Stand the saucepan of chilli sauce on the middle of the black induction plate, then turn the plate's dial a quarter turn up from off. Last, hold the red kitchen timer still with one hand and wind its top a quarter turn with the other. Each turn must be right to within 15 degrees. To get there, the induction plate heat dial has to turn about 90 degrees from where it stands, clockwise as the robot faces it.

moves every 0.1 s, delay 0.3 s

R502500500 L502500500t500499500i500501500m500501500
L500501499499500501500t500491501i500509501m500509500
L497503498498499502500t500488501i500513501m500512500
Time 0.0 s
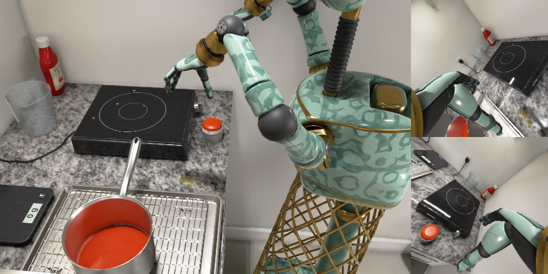C541 R519630503500600500405500531080t513490603i518589604m503590605e575611534 L490628437500600500595500470081t513510603i518411604m503411605e534612387

L492507495495497503500t500488501i500512501m500512500
L486512491492496505500t500495500i500505500m500505500
L481515488490495508500t500498500i500499500m500501500
L477518486488494509500t500489500i500506500m500503500
L476519485487494509500t500498500i500502500
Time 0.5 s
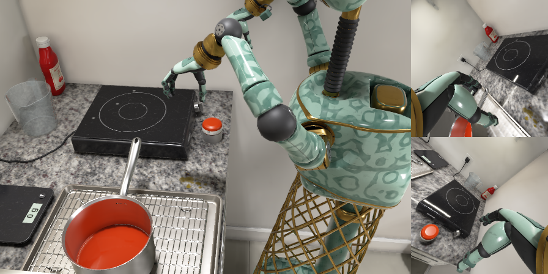C541 R519630503500600500405500531080t513490603i518589604m503590605e575611534 L485631434495600492596502473060t513497605i518425606m503424605e534613387

L476519485487494510500t500486500i500509500m500506500
L475520486488493510500t500503500i500499500m500501500
L475521485488493510500
L476522485487494509500
L476522486487494509500
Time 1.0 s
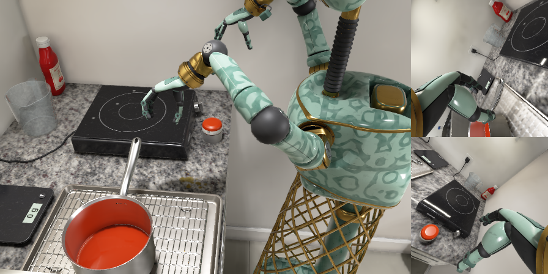C541 R519630503500600500405500531080t513490603i518589604m503590605e575611534 L470642425481593468598514483046t513488605i518431606m504428605e530615388

L475523485487493510500
L475525485487494510500
L478527487488494509500
L481527488490495508500
L487523491493497505500
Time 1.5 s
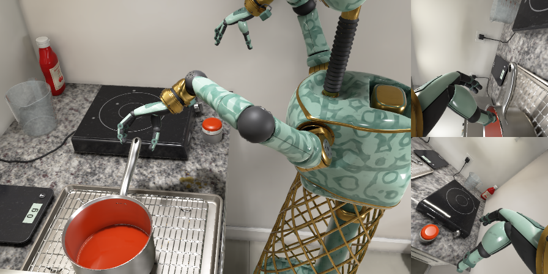C541 R519630503500600500405500531080t513490603i518589604m503590605e575611534 L455654415472577443596528490055t513494605i518427606m504427605e524618393

L495517496497499503500
L500509499
L503503500500500500500
hold
hold
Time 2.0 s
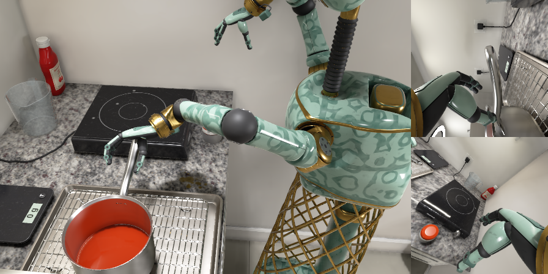C541 R519630503500600500405500531080t513490603i518589604m503590605e575611534 L448665411469567433593535492055t513495605i518427606m504427605e518623397

hold
hold
hold
L502499500
hold
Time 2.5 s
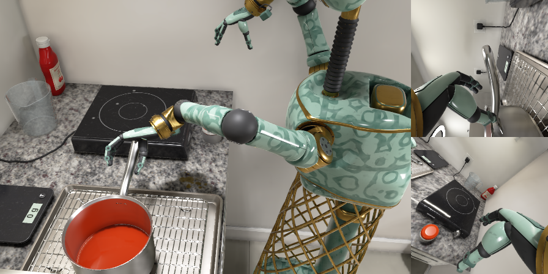C541 R519630503500600500405500531080t513490603i518589604m503590605e575611534 L449665411469568433594534492055t513495605i518427606m504427605e518623397

hold
R501501501t500501500i500499500m500499500 Li500499500m500501500
R497504500500500501500t500509501i500491501m500491500 L502501500t500496500i500503500m500505500
R492508499500500503500t500511501i500487501m500488500 L502504500
R483515498501499505500t500514501i500487501m500488500 L501507499m500505500
R475521496500497508500t500512500i500488500m500488500 L501510498t500497500i500504500m500505500
R469526491498495510500t500504500i500498500m500499500 L501513497t500496500i500504500m500505500
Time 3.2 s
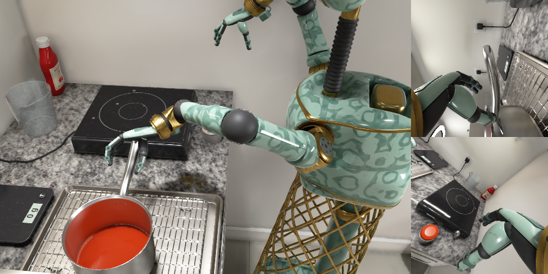C541 R518631503499600500405499531076t513495604i518583605m503584605e575612534 L449666411469568433593534492052t513493605i518428606m504429605e518623397

R466528487497494512500t501516499i500490499m500494499 L501515497500499500500i500504500m500505500
R467525483494493513500t500501500i500500499m500498500 L502513497t500496500i500505500m500505500
R469521480492492514500t501515498i500490499m500493499 L502511497t500496500i500505500m500505500
R472515480490492514500t500497500i500501500m500497500 L502508498t500496500i500506500m500505500
R474511481489492513500 L502504499t500495500i500506500m500505500
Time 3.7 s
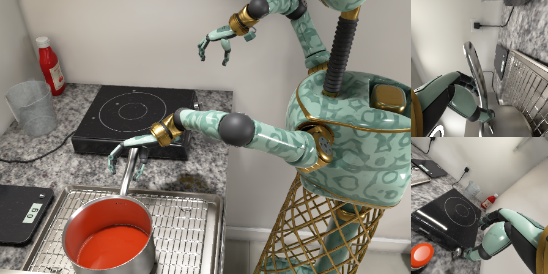C541 R500644498482598496404483523045t513512605i518568605m503572605e567617536 L448672410470567433594534492040t513488605i518434606m504437605e516626397

R476508482488493513500 Lt500495500i500507500m500505500
R476507483488494513500i500502500 Lt500495500i500507500m500505500
R477508484487494512500 Lt500495500i500507500m500505500
R477511486487495512500 L502500500t500494500i500507500m500505500
R478518489487497512500e480537503 Lt500494500i500507500m500505500
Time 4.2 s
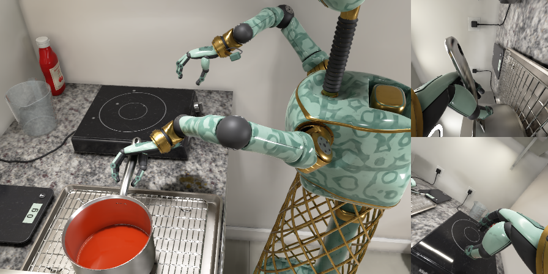C541 R484651486461588473408464515044t513511604i518568605m503568605e559625537 L448676409470568433594534492025t513481605i518443606m504445605e516627397

R481525492486499512500 Lt500494500i500507500m500505500
R488533497486503511500 Lt500494500i500508500m500506500
R496538502487507510500 Lt500494500m500506500
R504533505488510509500 Lt499494500m500505500
R511525507489511508500e503545500 Lt500498499i500504499m500501499
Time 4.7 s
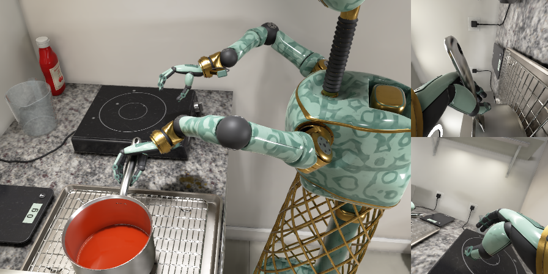C541 R471660479446568451416449522045t513510605i518568605m503568605e550646539 L448676409470568433594534492008t513473605i518453606m504452606e516627397

R516516509489512508500 Lt501485494i499512495m500504497
R518510511489512507500 Lt504473486i497520490m500508495
R518506512489512506500 L503499501499500501500t505466479i496524485m501510493
R518504513488512506500 L502498501498500501500t505470481m501508495
R519502514488512506500 L502497502496500500500t506475486i496521487m502507497
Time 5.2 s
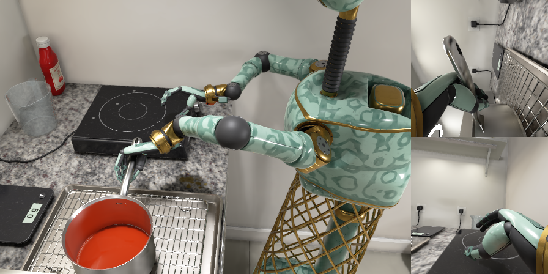C541 R474674482427546450432446549045t513510605i518568605m503568605e552669540 L448676409470568433594534492000t513466604i519460605m504459604e516627397

R520501515488511506500 L502495503494500500500t507474484i497521487m502508496e496504507
R520501517487511506500 L502490503492500501500i497520487
R520502518487512505500 L503485502491500502500
R520502518488512504500 L503480502491500501500t507472483i496522485
R521503518488512504500e508515496 L504477501492500501500i497521486m502507495
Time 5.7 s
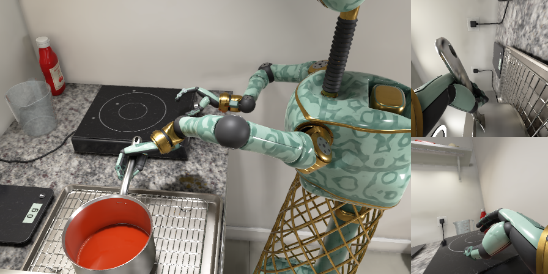C541 R483675490412527460452454574045t513510605i518568605m503568605e557678540 L448675409469563428593534490000t511461601i518463604m503462603e515627399

R520505519487512504500 L504475502493500501500
R519508519487512503500 L504476501t508472483
R518511519488513502500 L503481501i497520487
R516514520488513501500 L502485501
R514518519489513499500 L502489501
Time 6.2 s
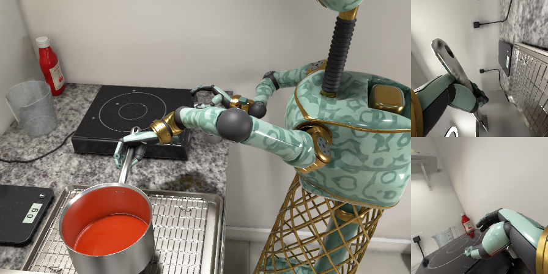C541 R493677501404512476474472592045t513510605i518568605m503568605e562686539 L449664409468556424593535487000t511461602i517464603m503462603e518622400

R513522518489514498500e509517491 L502492501
R511524516491513498500e513522487
R509524514493511497500e513520486
R507518510495508498500e509514489
R505511506497505499500e505508492 Lt508473484m502508495
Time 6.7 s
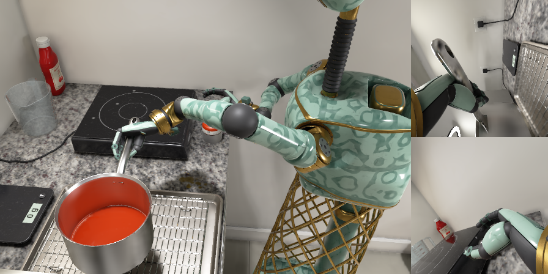C541 R500687512400510499499494600045t513510605i518568605m503568605e568694536 L448659409468556424593535487000t511461602i517464603m503462603e519621399

R503505503e501504495
hold
R502500501 Lm501507495
L503498501494500500500
R502500501
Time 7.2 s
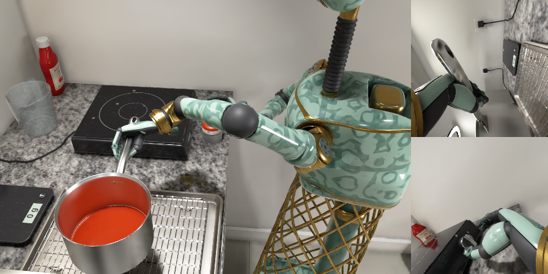C541 R502694516401513509509500600045t513510605i518568605m503568605e572699532 L448659409468556424593535487000t512462602i518464603m503463603e519621399

hold
hold
L503497501495500501500
R503499501
hold
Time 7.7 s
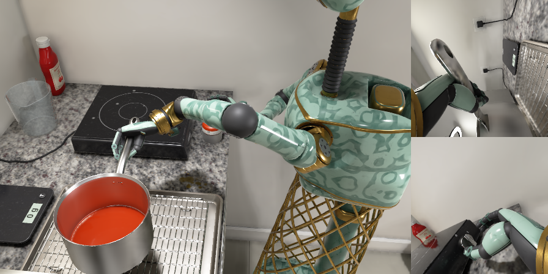C541 R502694516401513509509500600045t513510605i518568605m503568605e572699533 L448659409468555422593534486000t512462602i518463603m504462603e519621400

R503500501
hold
hold
L503497505496501500500
L505496509496502501500
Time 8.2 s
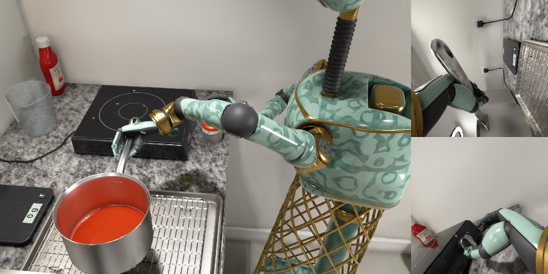C541 R502694516401513509509500600045t513510605i518568605m503568605e572699533 L448659409468554422593535486000t512462602i518463603m504462603e519621400

L507495516497503501500
L508494523498505501500
L510494531498508501500
L512494537498510501500
L513494540497511501500t509473484i496521486
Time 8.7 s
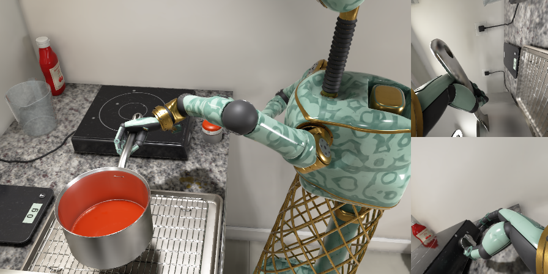C541 R502694516401513509509500600045t513510605i518568605m503568605e572699533 L450657415464555424592535482000t512462602i518464603m504462603e519619402

L514495542497511501500e498501516
L514496542498512501500e497502516
L513497541498512501500e499500518
L513497541497513501500e500500520
L514497542496513501500e501501521
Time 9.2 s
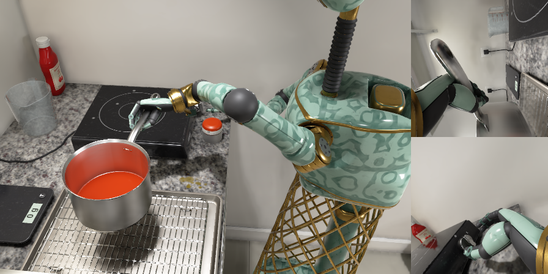C541 R502694516401513509509500600045t513510605i518568605m503568605e572699533 L455656438448556435585537464000t512462602i518464603m504462603e520618410

L514497541497512501500e501502521
L513498541497512501500e501503521
L513498541497513501500e501504521
L513498540497513502500e501505520
L513498539497512502500e502505520
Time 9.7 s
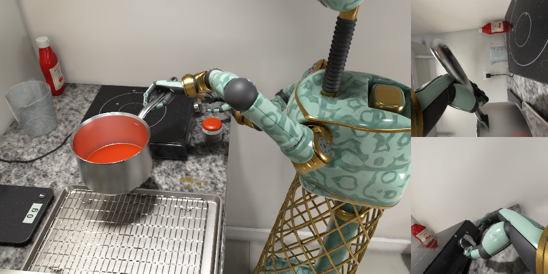C541 R502694516401513509509500600045t513510605i518568605m503568605e572699533 L460655462435557450575537445000t512462602i518464603m504462603e521617420

L512498539497512502500e502506521
L512498539497513502500e502507520
L512498538497513502500e502509520
L512498538497513503500e503510520
L512497538498513503500e504510521
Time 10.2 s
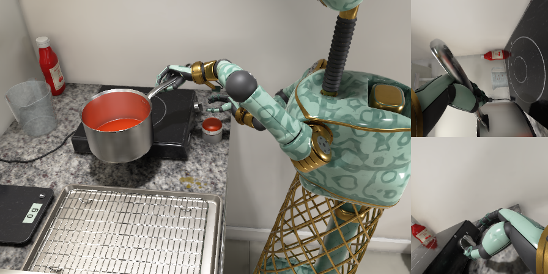C541 R502694516401513509509500600045t513510605i518568605m503568605e572699533 L466655485425557467560536429000t512462602i518464603m504462603e522620430

R502499499500500500500 L512498538498512503500i496522485e504512521
L512499537498512503500e504514520
L511502533498512503500e503515519
L509506528498510503500e503517517
L505511516499506503500e501516513
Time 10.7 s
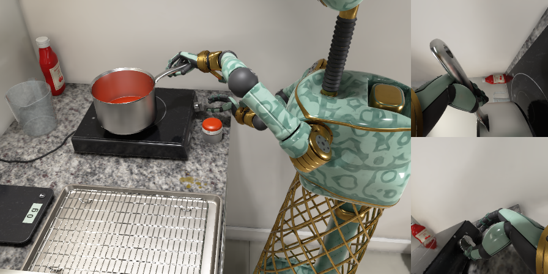C541 R502694517401513509509500600045t513510605i518568605m503568605e572699533 L471656509420558485542536416000t512462602i518464603m504462603e524625441

L503513504499503504500e499512508
L501511498e499509505
L501507496499500503500e499508504
L502504497500500501500e500506503
L502501497501500500500e499505502
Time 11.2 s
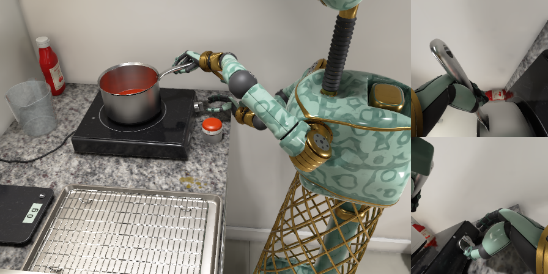C541 R502694517401513509509500600045t513510605i518568605m503568605e572699532 L473662518419558494533536413000t512462602i518464603m504462603e524630446

L502500498501500500500e498505501
Le499505502
L501500498500500501500
hold
hold
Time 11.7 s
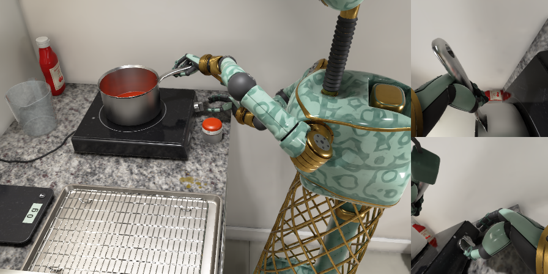C541 R502694516401513509509500600045t513510605i518568605m503568605e572699532 L473664518420560495533537413000t512461602i518464603m504462603e523631445

L500501497502500499500t508479489i497517489m500506496
Lt503493497i499506497m500502499
L501500497500500500500t500501500i500499500m500499500
Lt500502500i500499501m500498500
Lt500504500i499498500m500496500
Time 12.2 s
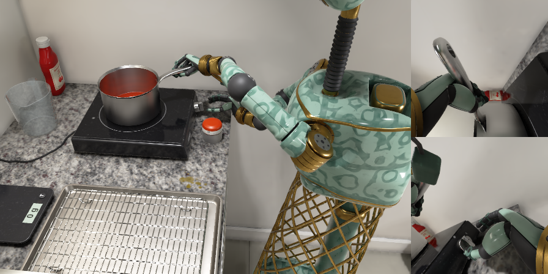C541 R502694516401513509509500600045t513510605i518568605m503568605e572699532 L473665518421561496534539414000t512461602i518463603m504462603e523631445

Lt500505500i499498500m500495500
Lt500517502i499483501m500485502
Lt501531503i500479501m500481502
Lt501535502i499474501m500474502
Lt500521501i499478500
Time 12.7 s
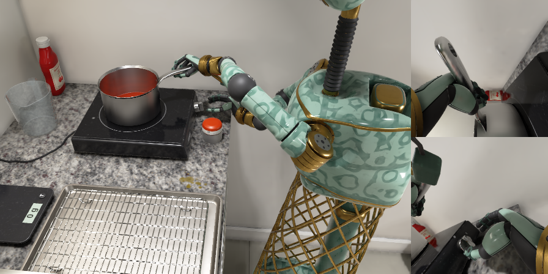C541 R502694516401513509509500600045t513510605i518568605m503568605e572699532 L473664518421561496534538414000t512468602i519456605m504454604e523631445

Lt500506500m499486500
hold
L501499498
L501495497
L502489497
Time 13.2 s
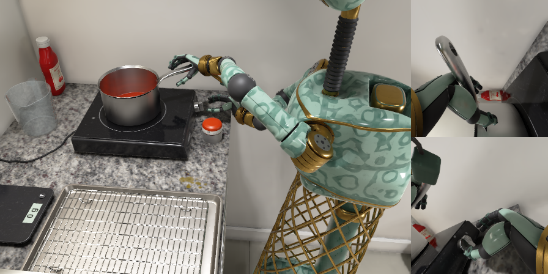C541 R502694516401513509509500600045t513510605i518568605m503568605e572699532 L473664518421561496534538414058t512497605i518426606m503427605e523631445

L504481496
L505472495
L507468488503499498500
L510469480505499495500
L512479470508499492500
